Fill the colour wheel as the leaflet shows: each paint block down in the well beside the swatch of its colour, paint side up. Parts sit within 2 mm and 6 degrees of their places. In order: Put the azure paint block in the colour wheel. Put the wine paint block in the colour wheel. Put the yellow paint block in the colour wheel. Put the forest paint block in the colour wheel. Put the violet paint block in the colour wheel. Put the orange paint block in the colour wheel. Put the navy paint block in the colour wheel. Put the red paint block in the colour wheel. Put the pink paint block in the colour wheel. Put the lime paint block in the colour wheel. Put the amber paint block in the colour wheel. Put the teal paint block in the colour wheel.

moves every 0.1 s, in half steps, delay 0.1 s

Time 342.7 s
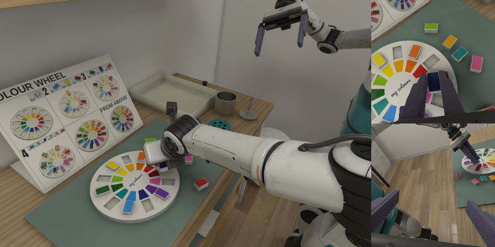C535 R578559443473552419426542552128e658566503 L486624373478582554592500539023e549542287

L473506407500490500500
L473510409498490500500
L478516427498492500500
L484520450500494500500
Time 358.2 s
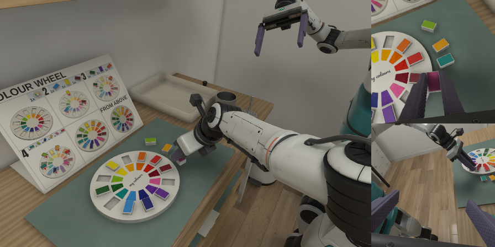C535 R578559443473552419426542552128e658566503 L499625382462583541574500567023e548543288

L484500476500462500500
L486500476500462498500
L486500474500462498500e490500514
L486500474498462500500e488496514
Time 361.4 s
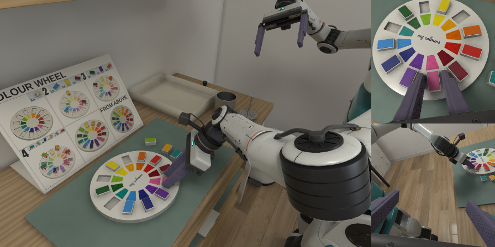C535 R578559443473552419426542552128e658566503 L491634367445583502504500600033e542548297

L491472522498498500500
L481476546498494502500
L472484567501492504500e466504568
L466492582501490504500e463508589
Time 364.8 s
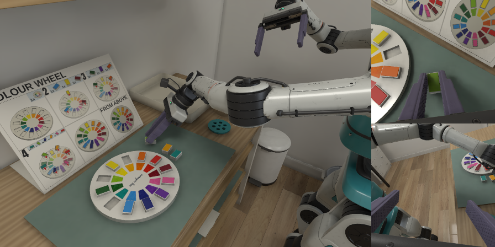C535 R578559443473552419426542552128e658566504 L472633414439579489482500598023e534558353

L486462478
L471470458500506500500e489476453
L457478436500510500500e488476435
L447488421500512498500
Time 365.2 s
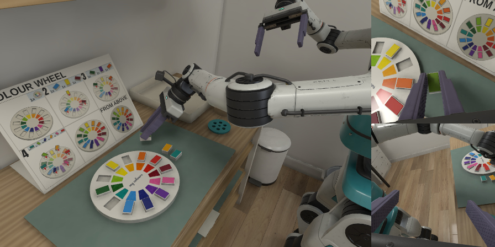C535 R578559443473552419426543552128e658566503 L467625407439578491485500599023e532553346

L444498414500512498500
L443500412500512500500
L443500412500512502500
L441504410500512502500
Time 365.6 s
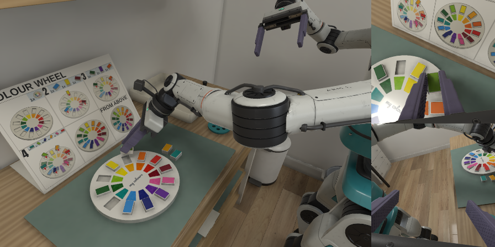C535 R578559443473552419426542552128e658566503 L455624388439579496495500600023e532551329

L444512414500512500500
L454516430500510500500
L468516450500506500500
L484512474
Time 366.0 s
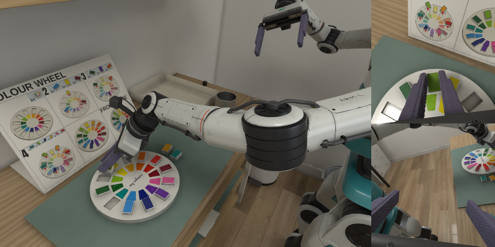C535 R578559443473552419426542552128e658566503 L444627370439579501503500600023e534551317

L495504493500502502500
hold
L500500500500500500500
L500500500
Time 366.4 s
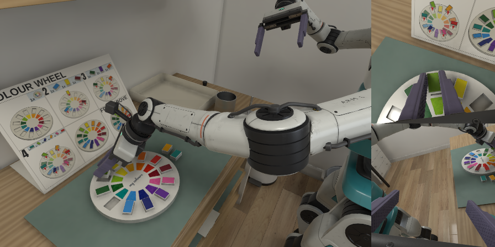C535 R578559443473552419426542552128e658566503 L443628368438579502504500600023e534551316

hold
L500510502e499496504
L500522502500502500500
L500522502
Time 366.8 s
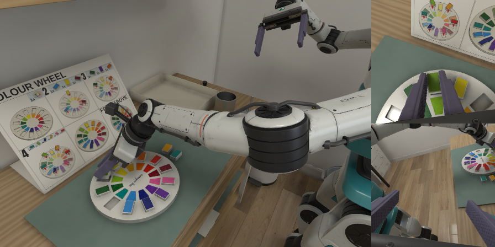C535 R578559443473552419426542552128e658566503 L443630369438579502504500600023e534551317

L502518500
L500514500
L500514500
hold
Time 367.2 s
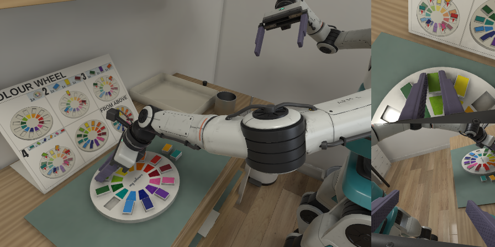C535 R578559443473552419426542552128e658566504 L443634369438579503505500600023e534552318

hold
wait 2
L500502500500500498510
hold
hold
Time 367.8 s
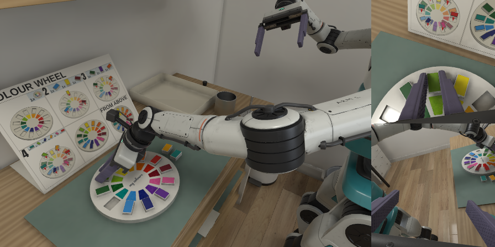C535 R578559443473552419426542552128e658566503 L443634369439579503505500600023e534553318

hold
L500500500
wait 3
L500484500500500500512
L502470502
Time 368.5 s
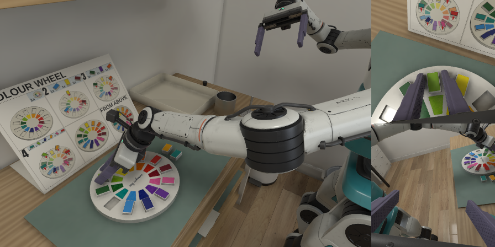C535 R578559443473552419426542552128e658566503 L443634369439579503505500600033e534553318

L509468507500502500500
L521472517500504500500
L542476534500510500500
L561484553500516500500
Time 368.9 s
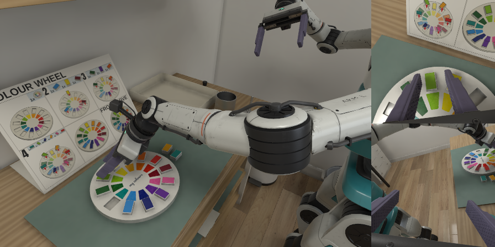C535 R578559443473552419426542552128e658566503 L446627372439579504507500600045e534550315

L575492565500518498500
L584498570500520498500
L588502571500520498500e499498504
L588502571500520498500e496494511
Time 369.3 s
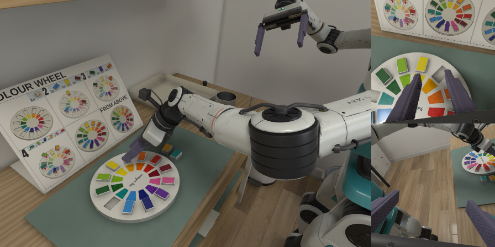C535 R578559443473552419426543552128e658566503 L464626386441579513522500598045e535550313

L587504573500520498500
L584510570500520498500
L570516556500516498500
L549516541500512498500
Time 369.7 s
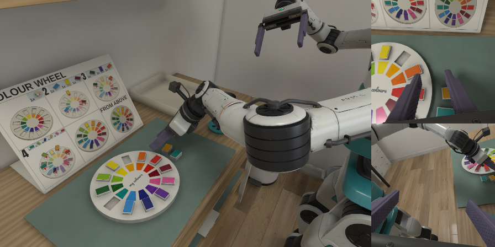C535 R578559443473552419426542552128e658566503 L483627402444580521536500593045e534550316

L526510522
hold
hold
hold
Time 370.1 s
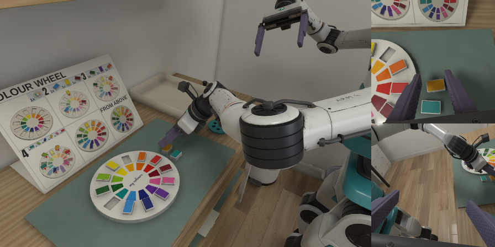C535 R578559443473552419426542552128e658566503 L487629406445580523540500592045e534552319

hold
L502516500
L504532501500498500500
L502534502
